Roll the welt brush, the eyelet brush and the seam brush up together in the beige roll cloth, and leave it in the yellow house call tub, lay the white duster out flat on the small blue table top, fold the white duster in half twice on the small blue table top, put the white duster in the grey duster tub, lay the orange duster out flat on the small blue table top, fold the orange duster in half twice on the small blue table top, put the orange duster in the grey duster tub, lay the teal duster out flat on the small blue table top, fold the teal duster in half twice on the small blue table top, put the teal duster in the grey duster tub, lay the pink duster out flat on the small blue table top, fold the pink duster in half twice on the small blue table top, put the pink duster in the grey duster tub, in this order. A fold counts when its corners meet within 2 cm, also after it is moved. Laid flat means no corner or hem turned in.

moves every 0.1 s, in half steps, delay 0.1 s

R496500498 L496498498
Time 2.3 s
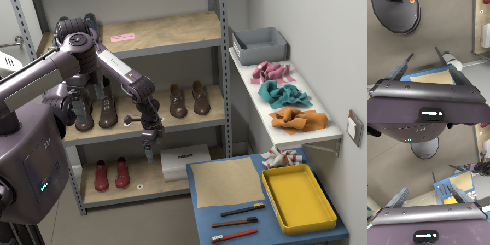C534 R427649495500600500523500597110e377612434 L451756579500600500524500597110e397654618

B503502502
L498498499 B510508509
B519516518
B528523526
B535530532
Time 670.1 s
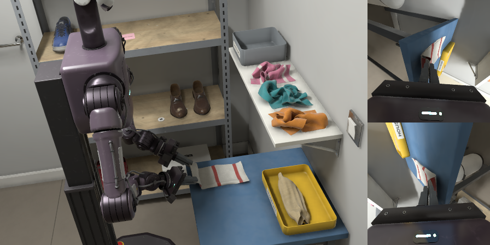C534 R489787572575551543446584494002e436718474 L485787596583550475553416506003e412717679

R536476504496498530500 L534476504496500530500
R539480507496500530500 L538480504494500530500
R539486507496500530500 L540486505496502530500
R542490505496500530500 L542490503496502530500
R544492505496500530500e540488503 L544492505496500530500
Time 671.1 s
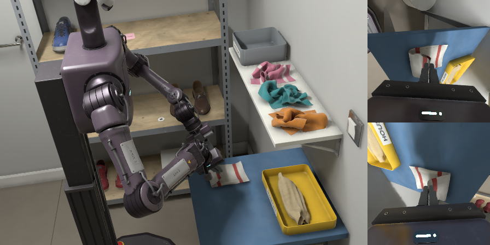C534 R514781574537585539410543490002e456715478 L510781599545584470589456511003e432714680

R542514505497498526500 L541514507499500526500
R542518505497500524500 L542518505499502526500
R544522503495500524500 L542522505497502524500
R544526503495500524500 L542526505497500524500
R544528505497500522500 L542530505499500522500
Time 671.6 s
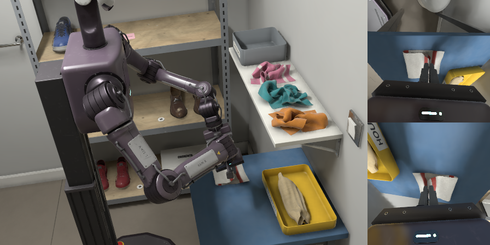C534 R527786576515592536403521489002e469716494 L523786601523592468597479511003e449715668

R538530504498500520500 L536530504500500518500
R528526501498500516500 L528526503498500514500
R512514501 L514514502499500508500
R502504500
hold
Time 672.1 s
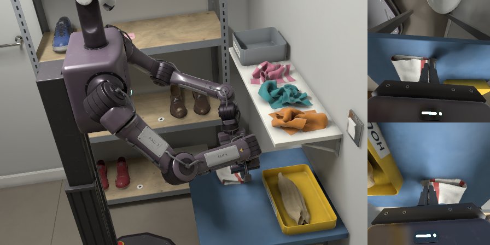C534 R535793577502594535401507488002e477714505 L531793602511594467599493511003e458713659

hold
hold
hold
hold
R498498498 L498500500
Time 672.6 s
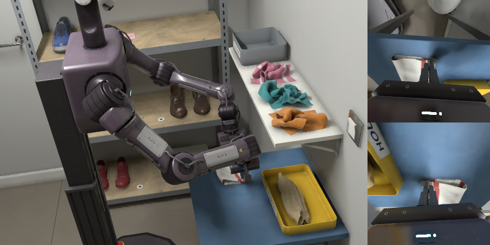C534 R535793577503594535401507488002e477714505 L531793602511594467599493511003e458713659

hold
hold
hold
R504506500498500500500 L502508502
R508512501498500498510 L507516505500500498510
R508508501498500496505 L508512503500500498505
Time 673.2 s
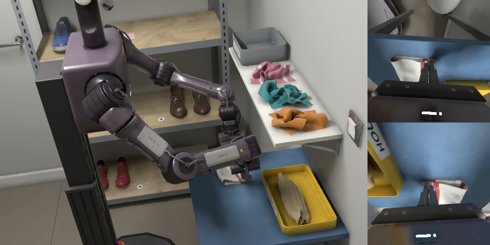C534 R536795577503594535401508488002e478713506 L532794602512594467599492511003e459713659

R506502499500500496507 L506502501500498498507
R502498498
R500496500500500498500 L500498500502500498511
R500498502500500498507 L502498500500500496500
R502498500500500498510 L504498500500500496512
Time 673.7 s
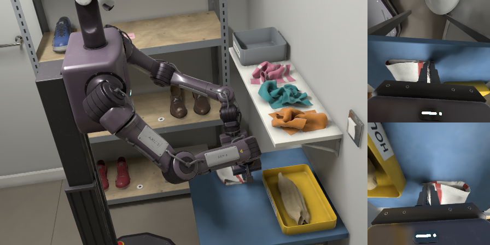C534 R538795577505594535401510488013e478714506 L534795602514593467599490512014e459713659

R502498500500500498500 L502498500
R504498500500500496500 L502498500500500498500
R506498501500500496500 L508498501500500496500
R510498501501500494500 L512498501501500494500
R514496502501500492500 L516496500501500492500
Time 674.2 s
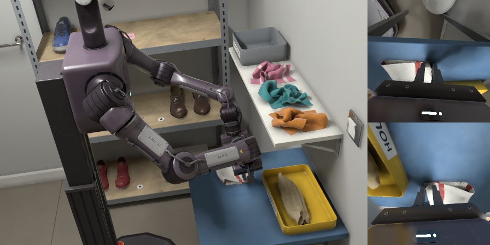C534 R540795578509593535402514488018e478713506 L536795603517593468598487512018e459713659

R512496501501500492504 L516496502501500492504
R510490499501500490500 L514490504501500490500
R507482495501500488508 L509482507501500488508
R505468491502500486500 L507468511502500486500
R501458490502500486500 L503458512502500486500
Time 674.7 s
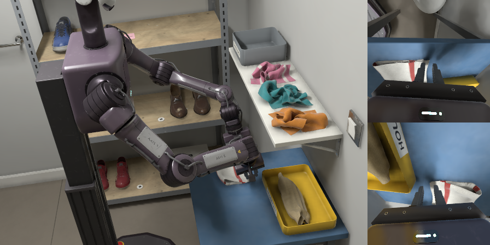C534 R543791577518591536404523488026e476714501 L540791604526591469597477511026e457713662

R501470494 L501470508
hold
hold
hold
L496498500500500498500
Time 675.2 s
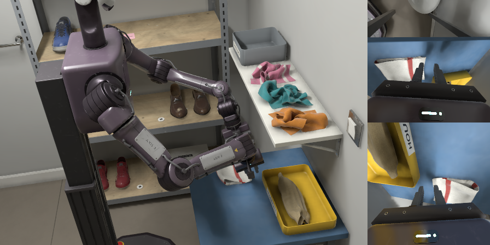C534 R544788576521591537404527489026e475714498 L540788605529591469596474511026e455713664

hold
L496498500
hold
R498498498
R498498500500500500516 L498498502500502500500
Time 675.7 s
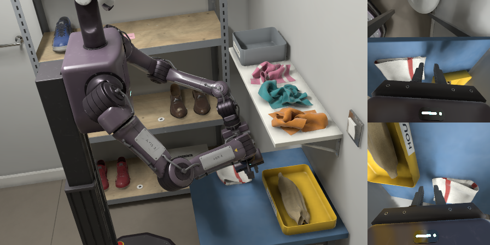C534 R544788576521591537404527488026e475714498 L540788605530590469596473511026e455713665

R491498505 L490496515496508500500
R484500512502498502530 L482494532494516497503
R477500521503498506500 L474492551492524497500
R475500527503500508527 L469490561490530497500
R472500529503500508500 L466488562489532495500
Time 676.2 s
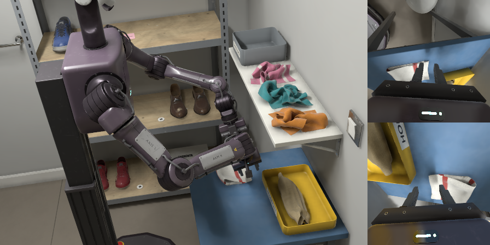C534 R540788580517591538403523488067e475715500 L535786615525588459596471496026e451710673

R473500527503498508513 L465490560489534495500
R475500527505498509500 L465490554489534495500
R477502525505500511508 L466490546489534495503
R479502528505500511500 L466494536489532493500
R483502528505500513504 L467498524489530491500
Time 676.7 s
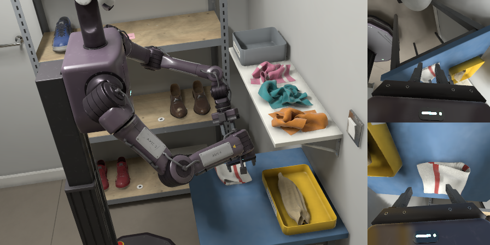C534 R533789588508590542402514488088e475716506 L526784629514581444588463470032e447704682

R482504530504500515500 L470504519488528484500
R485506528504498517504 L472506513486526480505
R487506527504498517500 L473508509486524478500
R487508523504500515504 L475508505487522476500
R488508517503500510500 L475510503487520474500
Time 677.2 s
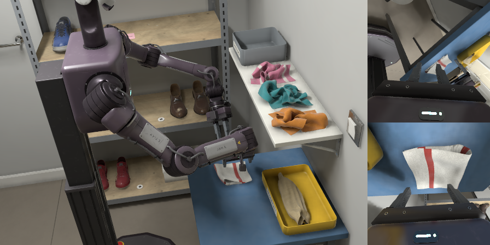C534 R530791596495589545401500488100e479714516 L519786634513571431570444456037e442704685

R490510513501500508500 L472510501485520474504
R495510505 L472510497485520476500
R498512500 L472510497482520478500
R498514498 L472512495482522478500
R498514500 L473510493482520478504
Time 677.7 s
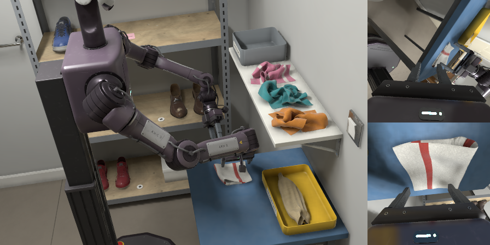C534 R529795599491588546401496488100e480713520 L512790634513556418545423455041e442705684

R498512500 L475508493484518480500
R498510498 L480506496488514484500
L488502497493508491500
hold
L496498496
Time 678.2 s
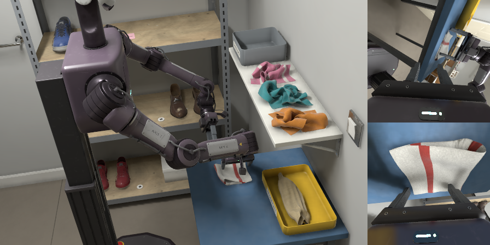C534 R529797599491588546401496488100e480713521 L508792633510546412531415459045e446705681

hold
hold
hold
R496498496 L496496496
R495498495
hold
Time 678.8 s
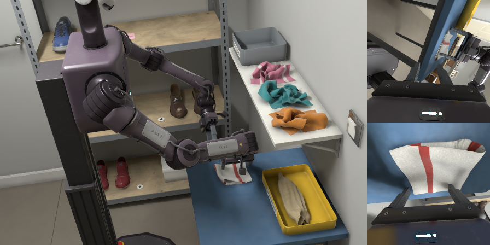C534 R529797598491589546401496488100e479714521 L508791633510546412531415458045e446705681

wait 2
R498498500502500500500
R498498502502500502500
R498500502
hold
R498502500
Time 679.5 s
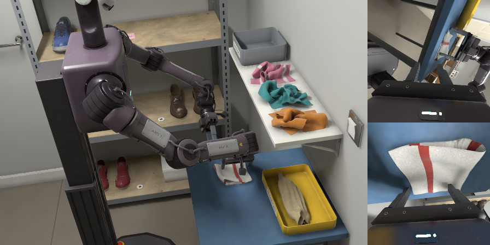C534 R529797599490588546401495488099e480713522 L508791633510546412531415458045e446705681

hold
R498504500
L498498498
R496502500500500500496
L498498498
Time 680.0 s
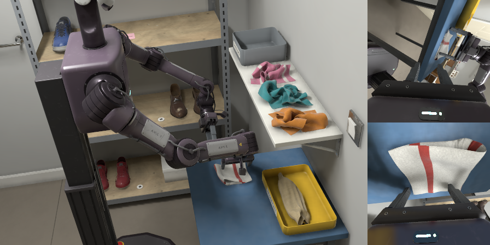C534 R529797599491588546401496488099e480713522 L508791633510546412531415458045e446705681

hold
hold
R494502499500500502495
R492502499
R490502499502500500492
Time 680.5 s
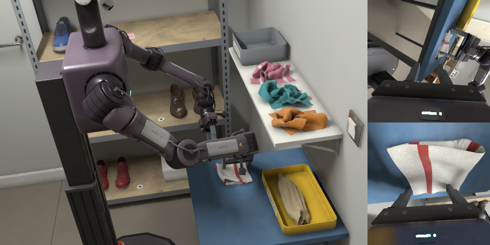C534 R529797599491588546401496489090e480713522 L508791633510546412531415458045e446705681

R488502497
R488500497500498502497
R490502497
R490502497
R488502497500500500500
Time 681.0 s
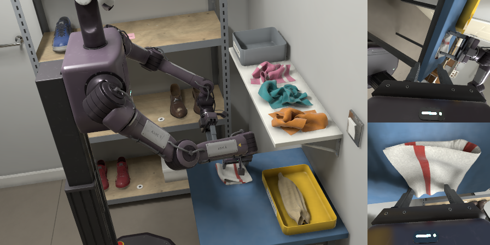C534 R528797599491588546401496488080e479714521 L508791633510546412531415458045e446705681

R488502497
hold
hold
hold
R494502499
R490502501
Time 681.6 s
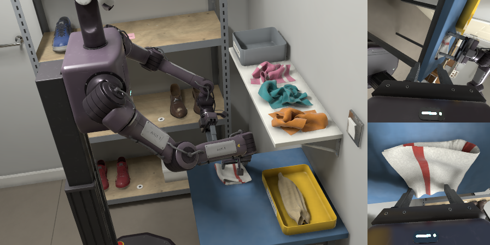C534 R527797599491588547401496488080e478715520 L508791633510546412531415458045e446705681

R483502504
R479502506
R473500509
R468498514
R464496516
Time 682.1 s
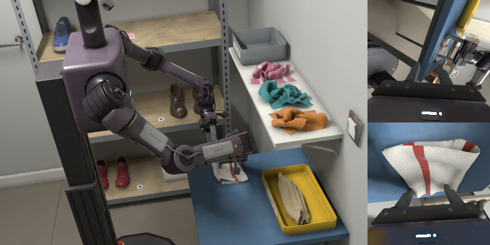C534 R522797601491588546401496488080e476717519 L508791633510546412531415458045e446706681

R464496516
R464494514500500500500
R464494514
R464498516
R464500518
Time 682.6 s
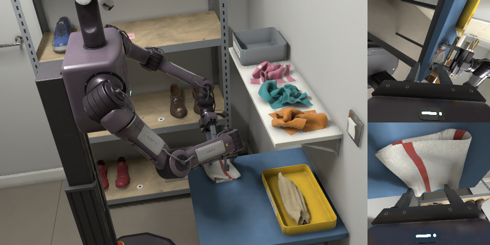C534 R512796606490588546401495488080e471720517 L508791633510546412531415458045e446705681

R463500520
R466500518
R470502515
R474502513
R481502510
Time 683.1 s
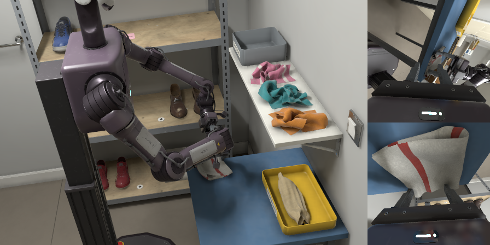C534 R504797611490588546401495488080e467723518 L508791633510546412531415458045e446705681

R485502506
R492502503
hold
hold
hold
L497504492497496492500
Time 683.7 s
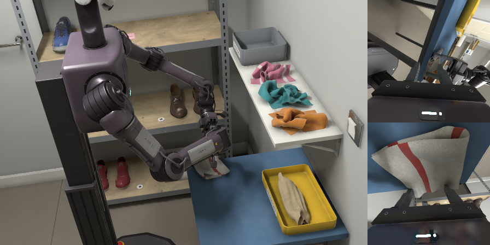C534 R502797612490588546401495488080e467723518 L508791633510546412531415458045e446706681

L496512483492492485500
L494516479488488480500
L497518477485486476503
L495520477485486476500
L495518477485486476500
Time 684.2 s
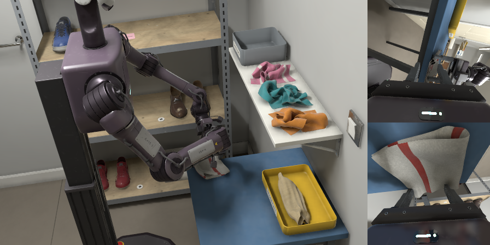C534 R502797612490588546401495488080e467723518 L507796628527533409518406472045e439712678

L494516479486488478500
L496512483490490483500
L497506492495494491500
hold
hold
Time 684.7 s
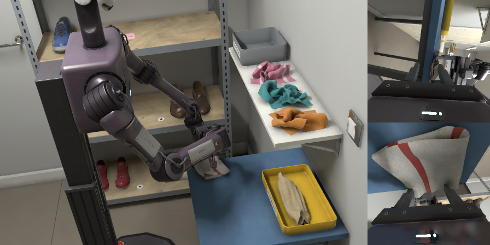C534 R502797612490588546401495488080e467723519 L507799625536521409508402480048e437717674

L498498498500500500500
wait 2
R496502502
R496502504
R497502506
R497500506500500498500
R498496502
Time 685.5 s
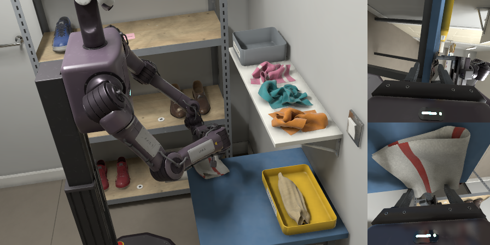C534 R502797613490588546401495488080e467723519 L507799624536521409508402480048e437717674

R499490494
R499482488
R500474484500500500493
R501468476500500498500
R502466466498500496487 L500498496
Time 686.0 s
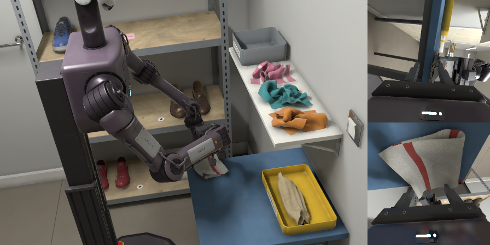C534 R502793611491588546401496488080e467723516 L507799625536521409508402480048e437717674

R500462448495500493500 L503498494
R500456432489500489481 L507496495
R501456422488500486500 L507496495
R501460422488500486492 L507496493
R499470437491500489500 L505498493
